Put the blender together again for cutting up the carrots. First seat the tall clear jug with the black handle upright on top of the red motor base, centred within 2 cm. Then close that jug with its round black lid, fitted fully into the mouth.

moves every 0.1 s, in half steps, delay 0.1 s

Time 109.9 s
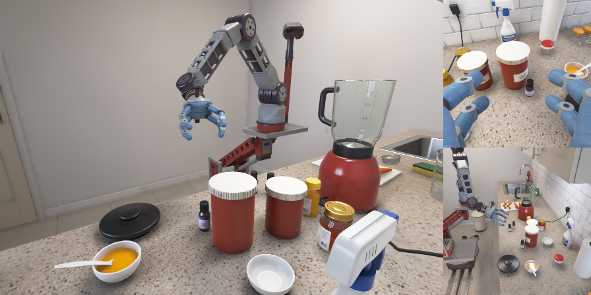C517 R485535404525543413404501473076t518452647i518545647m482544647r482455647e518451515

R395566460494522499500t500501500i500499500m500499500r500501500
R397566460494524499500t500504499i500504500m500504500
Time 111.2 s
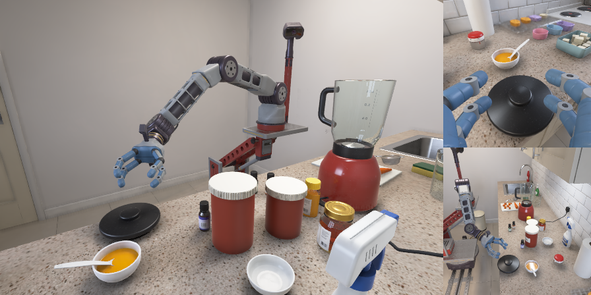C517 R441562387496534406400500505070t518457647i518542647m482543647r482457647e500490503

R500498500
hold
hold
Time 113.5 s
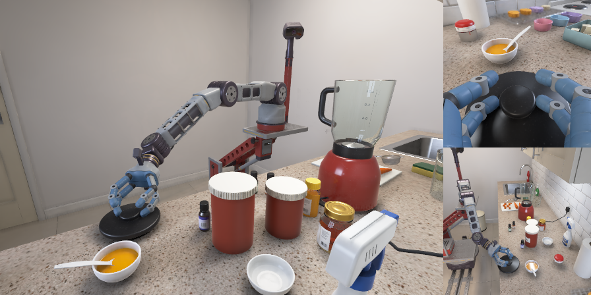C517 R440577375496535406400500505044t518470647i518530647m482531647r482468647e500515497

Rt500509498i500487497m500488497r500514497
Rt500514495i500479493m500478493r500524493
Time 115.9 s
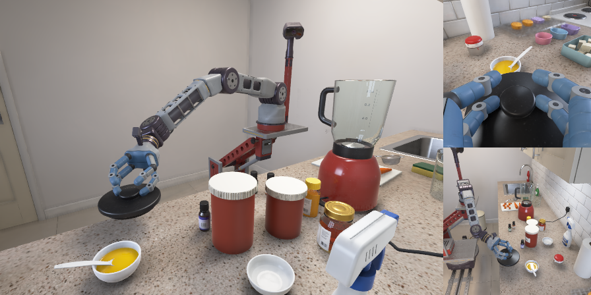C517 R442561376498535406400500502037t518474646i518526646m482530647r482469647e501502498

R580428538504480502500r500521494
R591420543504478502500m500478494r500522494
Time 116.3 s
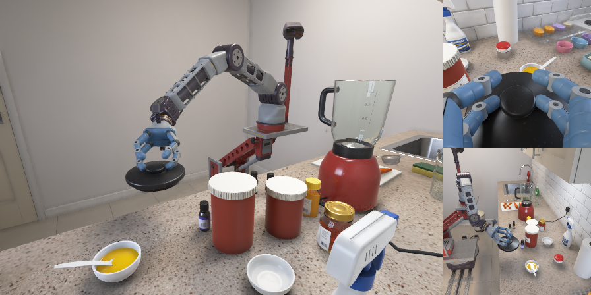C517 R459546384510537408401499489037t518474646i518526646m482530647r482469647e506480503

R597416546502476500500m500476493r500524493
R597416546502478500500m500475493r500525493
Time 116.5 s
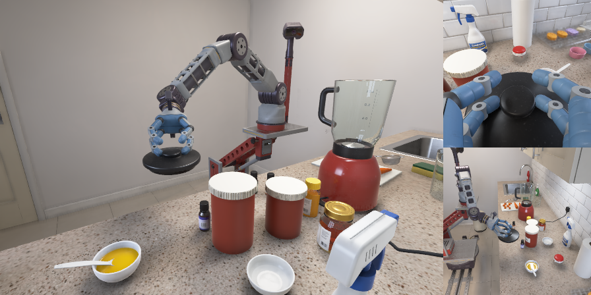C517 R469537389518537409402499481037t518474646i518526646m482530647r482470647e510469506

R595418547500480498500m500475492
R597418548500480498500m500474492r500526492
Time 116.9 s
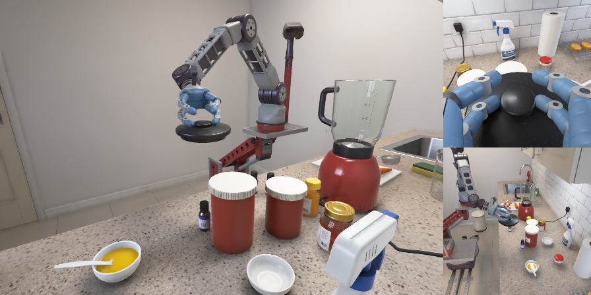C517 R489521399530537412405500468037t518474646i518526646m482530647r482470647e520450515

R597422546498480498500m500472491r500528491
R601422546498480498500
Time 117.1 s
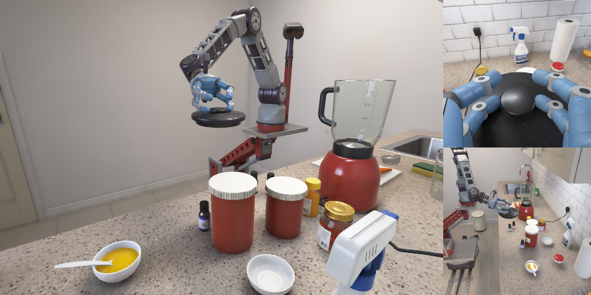C517 R499512404536537414408500461037t518474646i518526646m482530647r482470647e526443519

R603424546498480498500m500471491r500529491
R605428546498480498500m500470490
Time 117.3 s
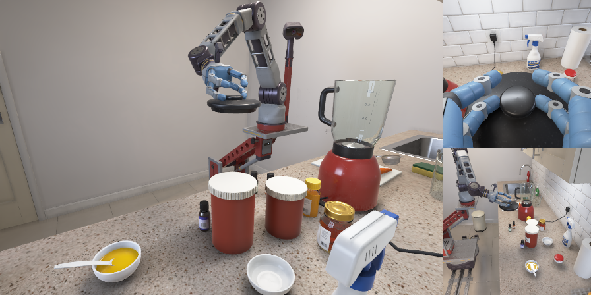C517 R510505409542535416411500455037t518474646i518526646m482530647r482470647e532437524

R607432545498480498500r500530490
R611438543498480498500m500469490r500531490
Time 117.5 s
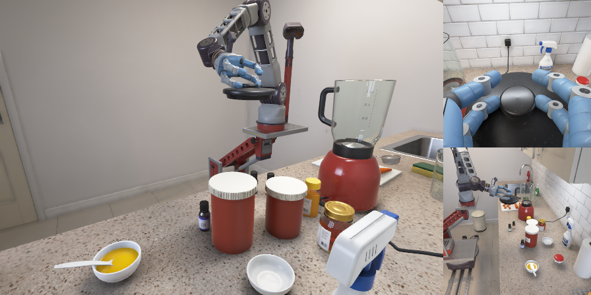C517 R521497413547534419414500449037t518474646i518526646m482530647r482470647e538431530

R615442541498478498500m500469489
R620452534500478498500m500468489r500532489
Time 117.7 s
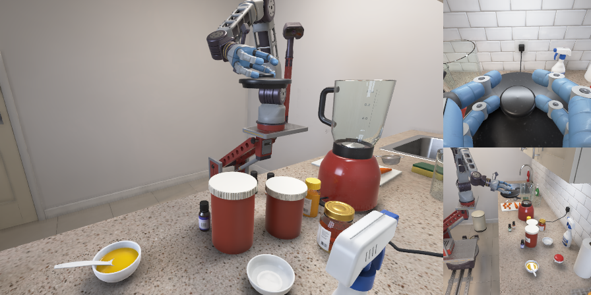C517 R533491418553533422417500444037t518474646i518526646m482530647r482470647e544427535

R622460532500478498500m500467489
R623476526500478498500m500467488r500533489
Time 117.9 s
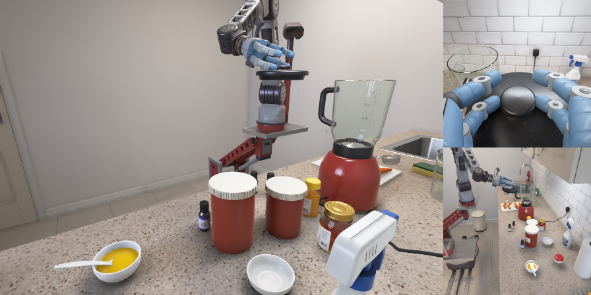C517 R546486422559533426422500438037t518474646i518526646m482530647r482470647e549423539

R619488520498480498500m500466488
R600498512498482500500r500534488
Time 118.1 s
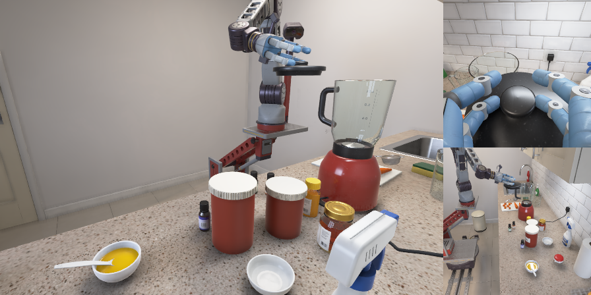C517 R558484424564532431427500432037t518474646i518526646m482530647r482470647e554421543

R571504507500488500500m500465487
R536504500r500535487
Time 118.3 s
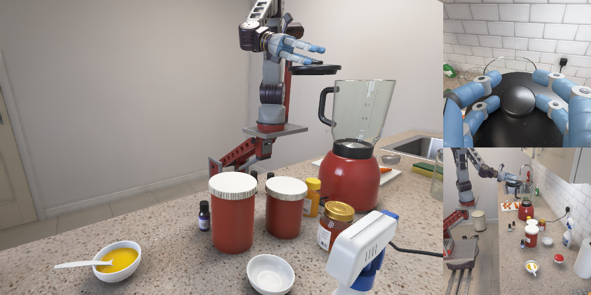C517 R568484426568532434431499428037t518474646i518526646m482530647r482470647e557420544

R514502501500496500500m500464487
R500500500500498500500m500464486r500536487
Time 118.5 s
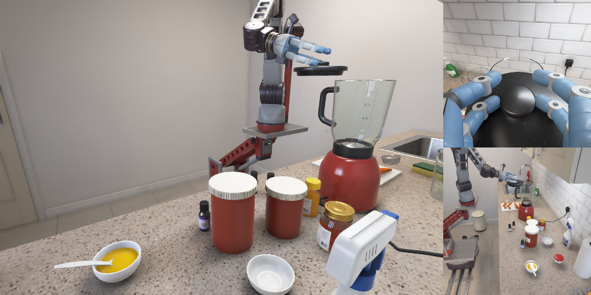C517 R571484426569532435431500427037t518474646i518526646m482530647r482470647e559420544

Rm500463486
Rr500537486
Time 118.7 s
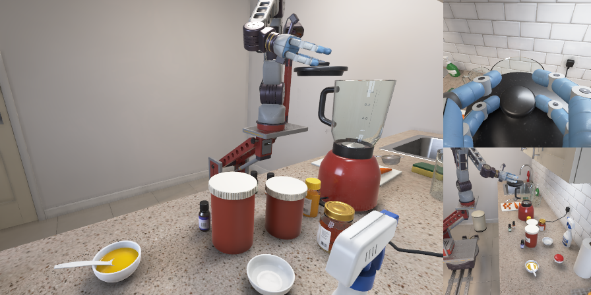C517 R571485426569532436432500427037t518474646i518526646m482530647r482470647e559420543

Rm500462485
R502500498r500538485
R517500486m500461484
R533500470r500539485
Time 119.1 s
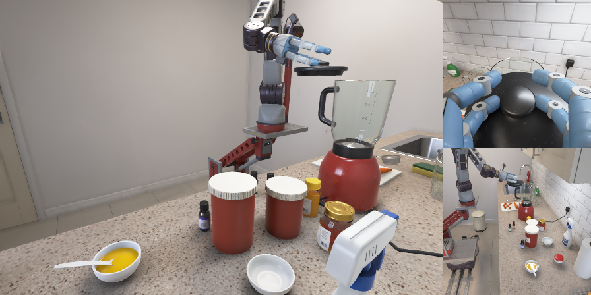C517 R571485425569532436432500427037t518474646i518526646m482530647r482470647e558420543

R548500457
R553498452
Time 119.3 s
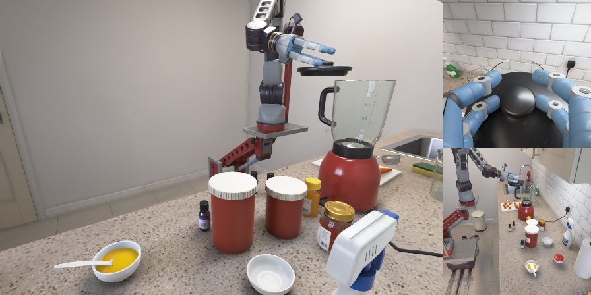C517 R574485423569532436432500427037t518474646i518526646m482530647r482470647e559421542

R555500450r500539484
R553500450
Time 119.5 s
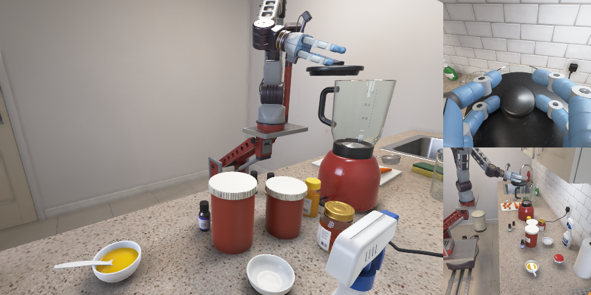C517 R580485418570532436432500426037t518474646i518526646m482530647r482470647e560422538

R553504452
R550506457
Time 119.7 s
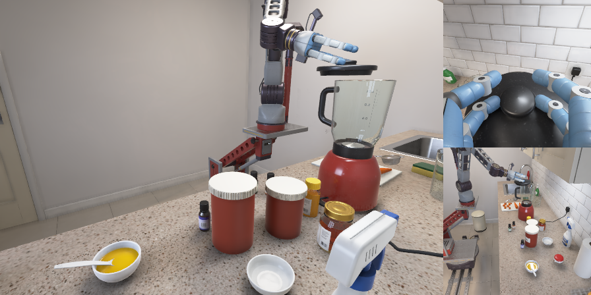C517 R585485412569532436432500427037t518474646i518526646m482530647r482470647e562423535

R533512470m500460483
R514520484
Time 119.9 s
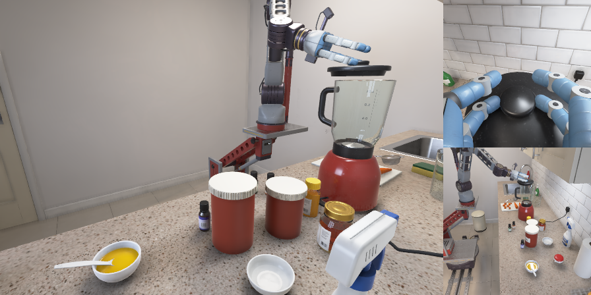C517 R591485408570533436432500426037t518474646i518526646m482530647r482470647e563425532

R504524496
R502524500r500539483
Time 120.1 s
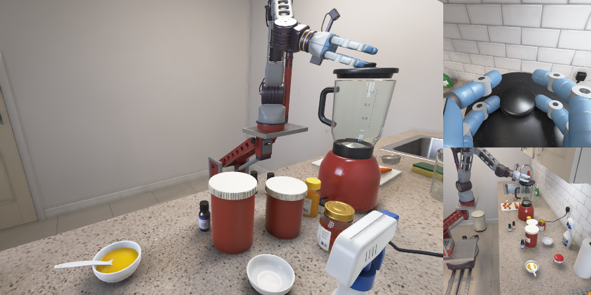C517 R593487406569532436432500427037t518474646i518526646m482530647r482470647e563425530

R500518502
R500516500
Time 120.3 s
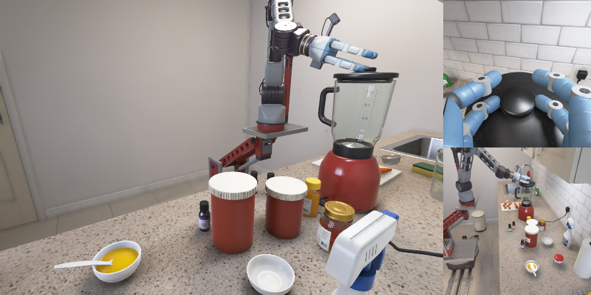C517 R593490406569532436432500427037t518474646i518526646m482530647r482470647e563426528

R500512500
hold
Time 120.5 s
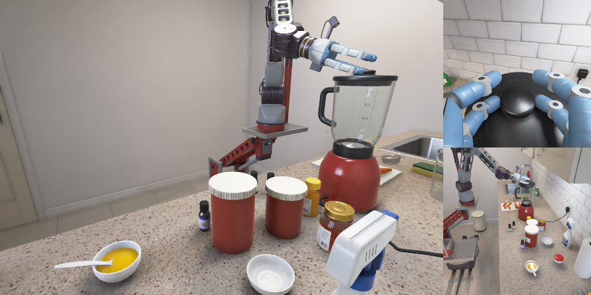C517 R593491406569532436432500427037t518474646i518526646m482530647r482470647e563426528

hold
R500502500t500496500i500504500m500464485r500536485
R500500500t500492500i500508500m500467487r500532487
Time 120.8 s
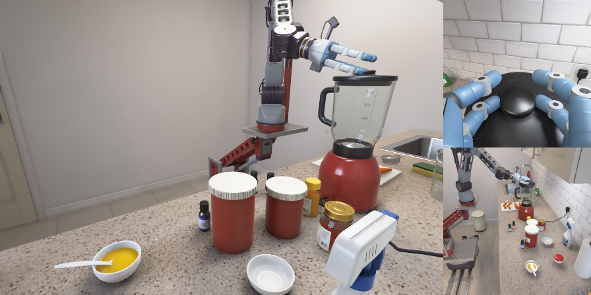C517 R593491406569532435432500427037t518474646i518526646m482530647r482470647e563426528

R500498500t500490500i500510500m500471488r500528488
Rt500489500i500511500m500476490r500523490
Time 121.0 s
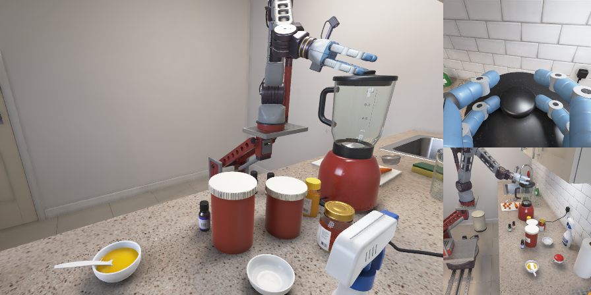C517 R593491406569532436432500427044t518470646i518530647m482530647r482470647e563426528

Rt500489500i500511500m500481492r500518493
Rt500489500i500512500m500487495r500512496
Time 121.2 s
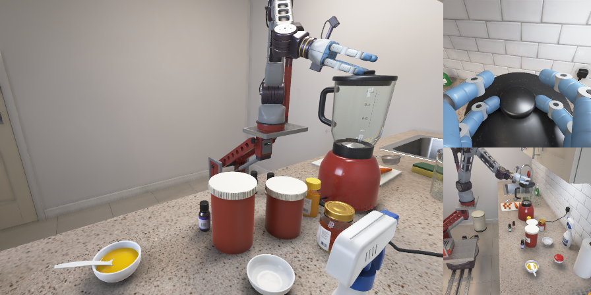C517 R593491406569532436432500427057t518463646i518536647m482530646r482470645e563426528

Rt500490500i500511500m500493498r500506499
R500500500m500497500r500503500
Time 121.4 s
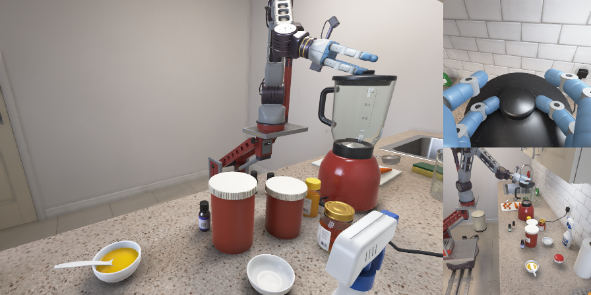C517 R593491406569532436432500427072t518456646i518543647m482530645r482469645e563426528

Rm500501501r500499501
Rm500504501r500496501
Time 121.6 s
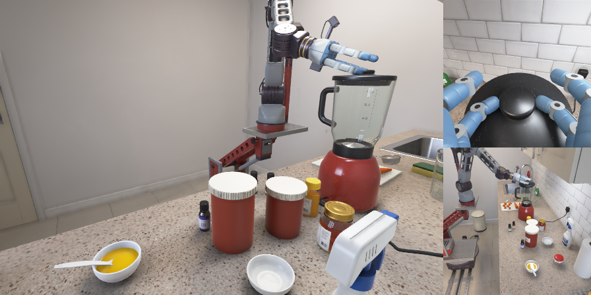C517 R593491406569532436432500427083t518450646i518549647m482531645r482468645e563426528

Rm500507501r500493501
Rm500511501r500488501
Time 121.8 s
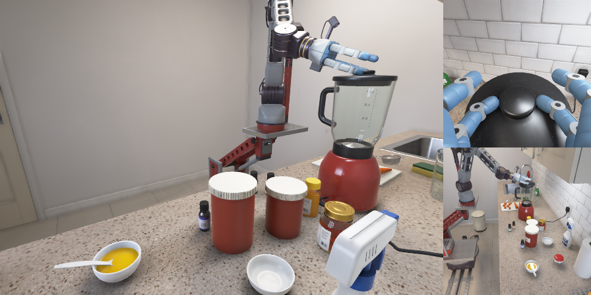C517 R593491406569532436432500427085t518449646i518550647m482533646r482467646e563426528

Rm500514500r500486500
Rm500512500r500488500
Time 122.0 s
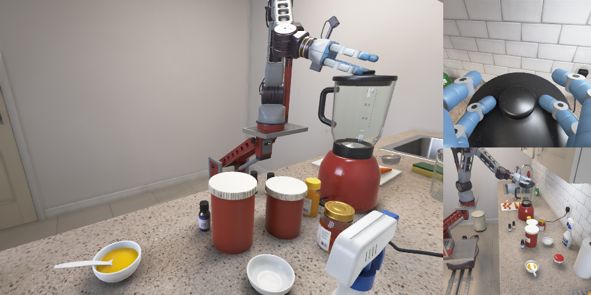C517 R593491406569532436432500427085t518449646i518550647m482539647r482461647e563426528

hold
R489488511m500504500
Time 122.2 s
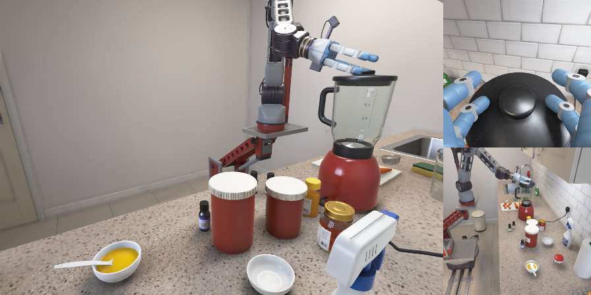C517 R593491406569532436432500427085t518449646i518550647m482547647r482453647e563426528

R472476525
R450472545
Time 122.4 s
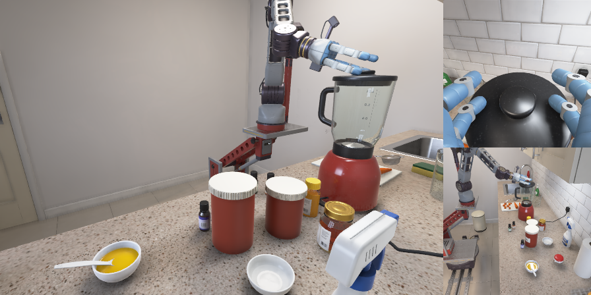C517 R592490406569532436432500427085t518449646i518550647m482550647r482450647e563426529

R435482557
R427486568
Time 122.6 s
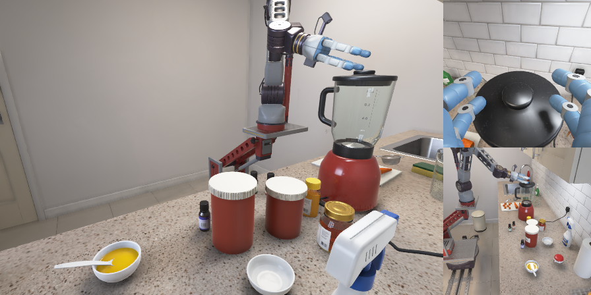C517 R588488411569532436432500427085t518449646i518550647m482551647r482449647e562424533

R425492570
R425496570
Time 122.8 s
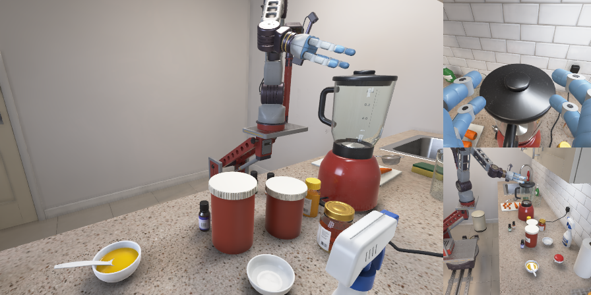C517 R580486418569532435432500427085t518449646i518550647m482551647r482449647e560422538

R428500566
R441502554
